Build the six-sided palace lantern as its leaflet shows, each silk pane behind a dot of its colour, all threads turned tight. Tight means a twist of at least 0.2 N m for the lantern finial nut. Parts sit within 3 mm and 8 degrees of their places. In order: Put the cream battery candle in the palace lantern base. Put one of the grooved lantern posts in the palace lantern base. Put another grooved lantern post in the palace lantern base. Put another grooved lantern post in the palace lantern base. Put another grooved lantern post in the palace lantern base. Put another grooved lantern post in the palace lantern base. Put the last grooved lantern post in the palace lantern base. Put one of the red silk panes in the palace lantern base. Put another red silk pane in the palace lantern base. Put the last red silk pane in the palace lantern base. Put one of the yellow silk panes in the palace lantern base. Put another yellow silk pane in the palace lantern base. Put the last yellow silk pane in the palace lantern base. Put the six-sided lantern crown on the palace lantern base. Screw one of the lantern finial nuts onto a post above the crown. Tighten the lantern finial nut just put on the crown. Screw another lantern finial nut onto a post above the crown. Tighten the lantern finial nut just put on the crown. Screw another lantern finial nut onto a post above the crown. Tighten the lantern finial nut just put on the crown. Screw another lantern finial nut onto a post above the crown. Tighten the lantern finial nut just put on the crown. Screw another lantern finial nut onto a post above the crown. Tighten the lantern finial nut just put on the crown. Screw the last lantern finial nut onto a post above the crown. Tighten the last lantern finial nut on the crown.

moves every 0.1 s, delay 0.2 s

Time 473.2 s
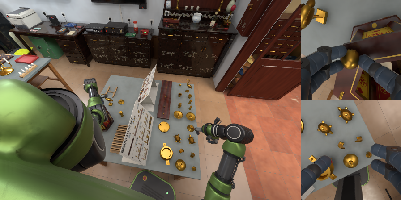C553 R579669309510599514584500445053t500464645i512535646m488534646e559658223 L395710393498598518512518402016t500518645i512486646m488484646e429633324 E528553

L497499499500570501500
L498499500500570501500
L498498500500571501500
L498498500500571501500
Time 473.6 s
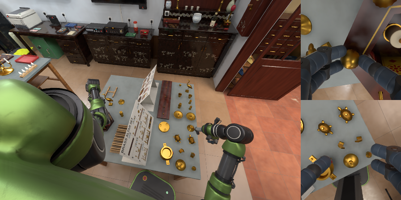C553 R579669309510599514584500445053t500464645i512535646m488534646e559658224 L394710394513598514435519426016t500518644i512486646m488483647e432636321 E528553

L499499501501570500500
L499499501501570500500m500511495
L500498501501570500500
L501498500501570501500
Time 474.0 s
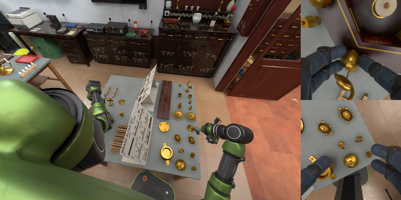C553 R579669309510599514584500445053t500464645i512535646m488534646e559658224 L394710394519598499402519500016t500517644i512486646m488483647e435641316 E528553

L501498500501566501500
L501498500501547501500
L500498499501524500500
Lt500492498i500505499m500508498
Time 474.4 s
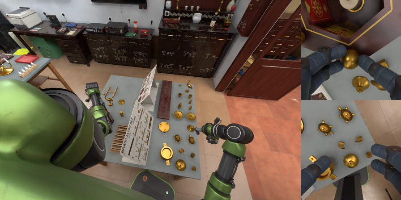C553 R579669309510599514584500445053t500464645i512535646m488534646e560658223 L394710394512598485433519572016t500517644i512486646m488483646e436644312 E528553

hold
hold
L501499499501498500500t500494498i500504499m500506498
L501499499501495500500t500498499i500501499m500502499
L501498499501485500500t500501500i500499500m500499500
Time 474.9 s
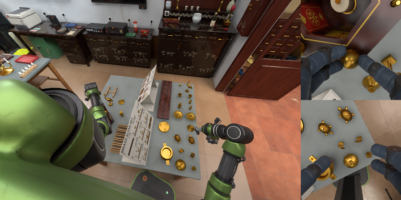C553 R579669309510599514584500445053t500464645i512535646m488534646e559658224 L394710395511598485443519580017t500518645i512485647m488483647e435644311 E528553

L500498498500473499500t500502500i500498500m500498500
L500499498500456499500t500503500i500497500m500497500
L500499497500443500500t500504500i500496500m500496500
L500499497499434500500
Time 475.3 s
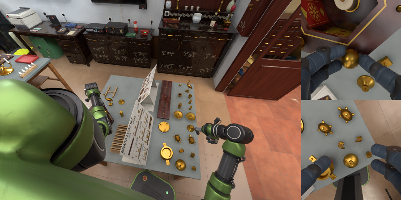C553 R579669309510599514584500445053t500464645i512535646m488534646e559658224 L394710395513598487431518570020t500519645i512484647m488481647e436644311 E528553

L500499496499430500500i500495500
L500498497499429500500t500501500
L501499497499429501500t500501500
L501499497499429501500
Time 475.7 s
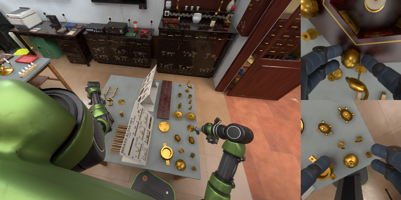C553 R579669309510599514584500445053t500464645i512535646m488534646e559658224 L394710394520598499402520506027t500523645i512480647m488477647e435642315 E528553

L502499497499429500500
L502498497500429500500
L502498497499429499500
L502498498499429499500
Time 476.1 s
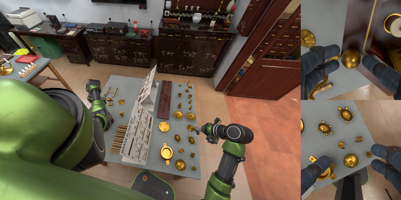C553 R579669309510599514584500445053t500464645i512535646m488534646e559658224 L394710394513598514432519429030t500524645i512477647m488477647e433638320 E528553

L502498499499429499500
L502498499499429499500
L502498499499429499500
L502498500500430499500
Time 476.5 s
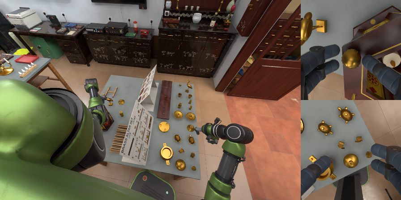C553 R579669309510599514584500445053t500464645i512535646m488534646e559658224 L395710394496598519520519404030t500524645i512477647m488477647e429633324 E528553

L502499500500430499500
L501499500500429499500
L500498500499429498500
L500498500500429497500
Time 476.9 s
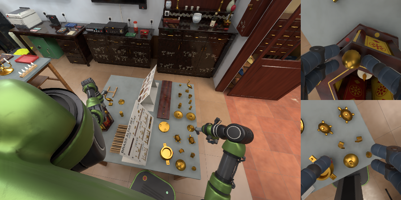C553 R579669309510599514584500445053t500464645i512535646m488534646e559658224 L395710394484598509585519451030t500524645i512477647m488477647e428634322 E528553

L500498500501429496500
L499498500501429497500
L499498499502433497500
L500498499502453498500
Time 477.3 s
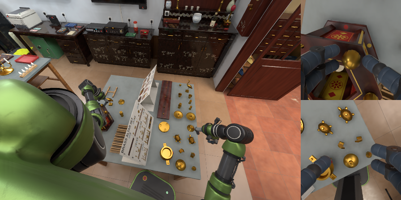C553 R579669309510599514584500445053t500464645i512535646m488534646e559658224 L395709395484599496596517523030t500524645i512477647m488477647e428637318 E528553

hold
L501499499501493500500
hold
hold
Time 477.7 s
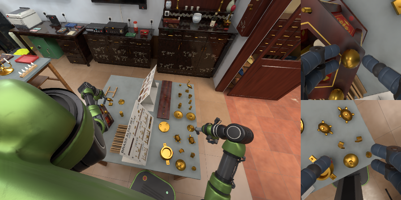C553 R579669309510599514584500445053t500464645i512535646m488534646e559658224 L394709395491599490565513575030t500524645i512477647m488477647e430642313 E528553

L500499498500500500500
hold
Lt500496501i500505500m500506500
L501499499
L501499499499500501500t500495500i500505500m500506500
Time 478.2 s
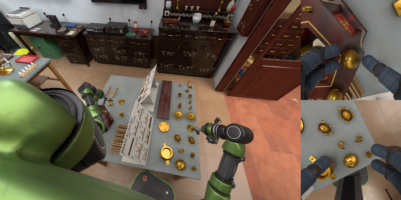C553 R579669309510599514584500445053t500464645i512535646m488534646e559658224 L394709395492599490564513576030t500524645i512477647m488477647e431642312 E528553

Lt500494500i500505500m500506500
L501499499t500494500i500505500m500501500
Lt500499500i500505500m500501499
Lt500497499i500501500m500504499
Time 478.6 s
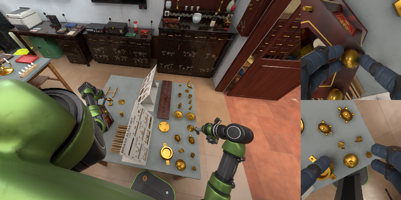C553 R579669309510599514584500445053t500464645i512535646m488534646e559658224 L394709395491599489564514576020t500519646i512483647m488482647e431642313 E528553

Lt500486494i500509496m500514495
Lt500475487i500518491m500522491
Lt500468482i500524488m500527487
L501499499
L501499498t500471484i500522490m500527487
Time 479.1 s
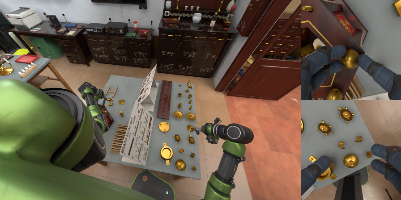C553 R579669309510599514584500445053t500464645i512535646m488534646e559658224 L395710395491599489564515575015t500516645i512486646m488483647e431642313 E528553

hold
hold
L501499498501512500500
L502499497501525499500
L502498496501544500500
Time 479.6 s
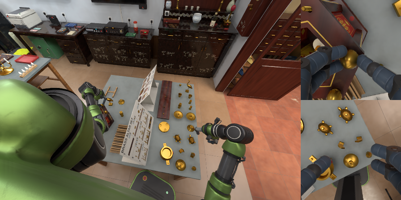C553 R579669309510599514584500445053t500464645i512535646m488534646e559658224 L395710395490599489566515573014t500515645i512486646m488483647e431642313 E528553

L502499496500558500500
L502499496500567500500
L502498495500570500500
L501498495500571499500
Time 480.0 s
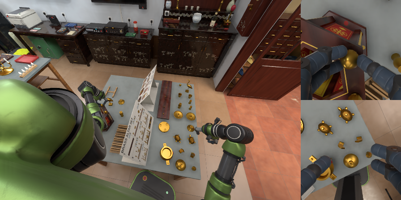C553 R579669309510599514584500445053t500464645i512535646m488534646e559658223 L395710395486599496594515532014t500516645i512487646m488483647e429639316 E528553

L500499495499571500500
L500499496499571500500
L499499496499571500500
L498500496499571500500
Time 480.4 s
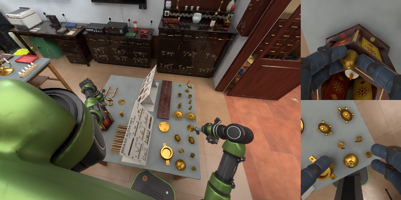C553 R579669309510599514584500445053t500464645i512535646m488534646e559658223 L395710394488599508585515450013t500516645i512487646m488483647e426633323 E528553

L498501497500571501500
L498503497500571501500
L498505498500569501500
L498505498499558501500
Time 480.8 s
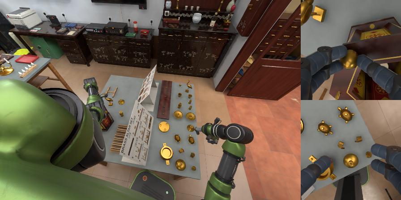C553 R579669309510599514584500445053t500464645i512535646m488534646e559658224 L395710394498599515518515403013t500516645i512487646m488483647e428630327 E528553

L498505499499545501500
L499505499500536501500
L499505499500532501500
L499505499501531501500
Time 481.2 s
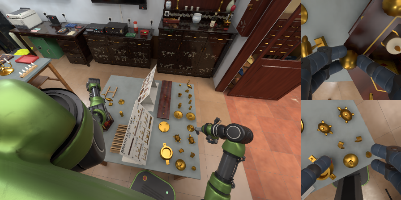C553 R579669310510599514584500445053t500464645i512535646m488534646e559658224 L394710394507599512454514412013t500515644i512487646m488483647e431633325 E528553

L499505500501531501500
L500505500501531500500
L500505500500531500500
L500505500500531500500
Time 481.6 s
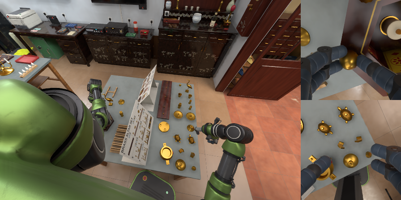C553 R579669310510599514584500445053t500464645i512535646m488534646e559658224 L394710394511599509425514436013t500515644i512487646m488483647e433637322 E528553

L500505500500531501500
L500505500501531501500
L501504500501529500500
L501502500501520500500
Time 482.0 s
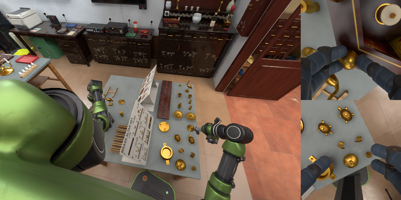C553 R579669310510599514584500445053t500464645i512535646m488534646e559658224 L393710394513599504405514472013t500515644i512487646m488483647e435640318 E528553

L501499499
hold
hold
L501499499501501500500
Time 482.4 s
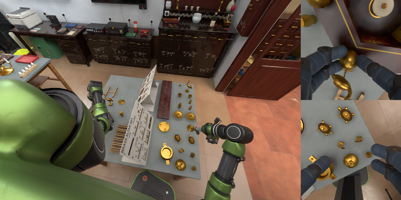C553 R579669310510599514584500445053t500464645i512535646m488534646e559658224 L393710394514599501402514489013t500515644i512487646m488483647e436642316 E528553

Lt500472486m500528487
hold
L501500499500502500500
L501503500500511500500
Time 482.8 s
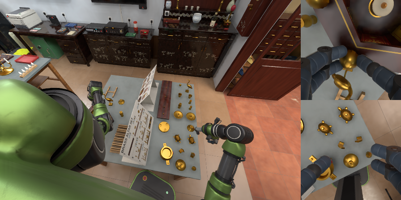C553 R579669309510599514584500445053t500464645i512535646m488534646e559658224 L394710394514599502402514490013t500515644i512487646m488483647e437642315 E528553

L501505501500522500500
L501505501500529500500
L501505501500532500500
L501505501500533500500
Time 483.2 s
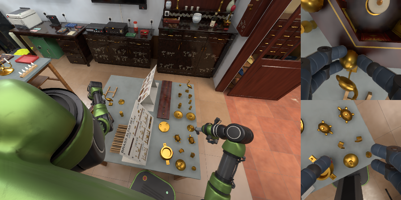C553 R579669310510599514584500445053t500464645i512535646m488534646e559658224 L393710395514599499401514509013t500515644i512487646m488483646e437643315 E528553

L501505501501533500500
L501505500501533500500
L501504500501532500500
L501502500500523500500
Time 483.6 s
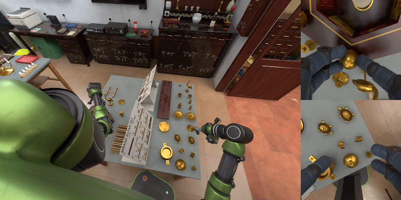C553 R579669310510599514584500445053t500464645i512535646m488534646e559658225 L393710395512599494412514545013t500515644i512486646m488484646e437645312 E528553

L501500499
L500500499500498500500
Li500524489
L500500499
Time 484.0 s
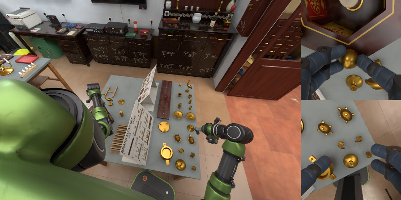C553 R579669310510599514584500445053t500464645i512535646m488534646e559658224 L393710395511599491421514560014t500515644i512485646m488484646e437645311 E528553

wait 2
Lt500479490i500518492m500521491
Lt500493497i500506498m500507498
Lt500501500i500499500m500499500
Lt500502500i500498500m500498500
Lt500503500i500497500m500497500
Lt500504500i500497500m500497500
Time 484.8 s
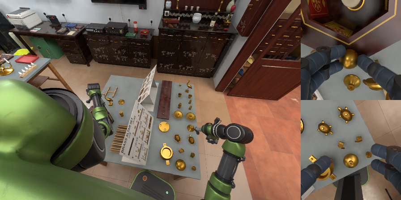C553 R579669310510599514584500445053t500464645i512535646m488534646e559658224 L393710395511599492419514557016t500517645i512484646m488482647e437645311 E528553

Lt500509501i500491500m500493500
L500498499i500490500m500492500
Li500493500m500496500
Li500498500
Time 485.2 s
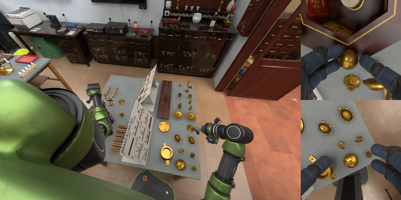C553 R579669309510599514584500445053t500464645i512535646m488534646e559658224 L393710395511599492419514558026t500522645i512479646m488478647e437645310 E528553

hold
L501498499i500501500
L501496499
L501489499
L500480498
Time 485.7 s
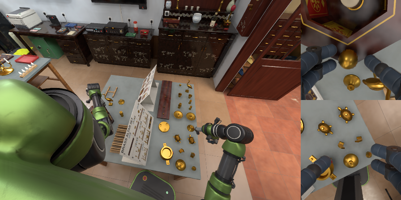C553 R579669309510599514584500445053t500464645i512535646m488534646e559658224 L393710395511599492419514558036t500527646i512473646m488473647e437645311 E528553

L500470498
L500461498
L501450498
L501442498
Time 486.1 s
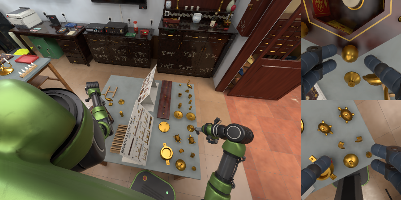C553 R579669309510599514584500445053t500464645i512535646m488534646e559658224 L393705395511599492419514558036t500527646i512474646m488473647e437645310 E528553

L501441499
L500445499
L500456499
L500467498
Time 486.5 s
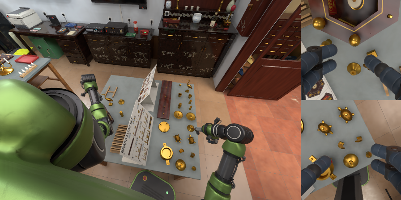C553 R579669309510599514584500445053t500464645i512535646m488534646e559658224 L393684395511599492419513558036t500527646i512474646m488473647e436644312 E528553

L500482498
L500491498
hold
hold
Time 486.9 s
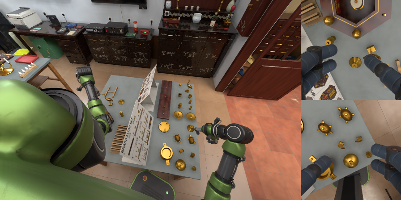C553 R579669309510599514584500445053t500464645i512535646m488534646e559658224 L393674395511599492419514558036t500527646i512474646m488473647e435643314 E528553

hold
B500498502
B499491506
B498481513
L503497497 B497470520
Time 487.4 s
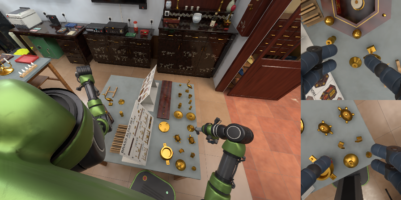C553 R579669309510599514584500445053t500464645i512535646m488534646e560658223 L393674394511599492419514558036t500527646i512474646m488473647e436643313 E528553

B497460527
B496452532
B495445537
B495439541
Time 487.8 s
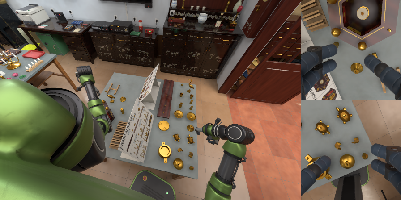C553 R581669308510599514583499445053t500464645i512535646m488534646e563658222 L395674394511599492419514558036t500527646i512474646m488473647e438643310 E528553

B496435544
B496432546
B496431547
B495431547
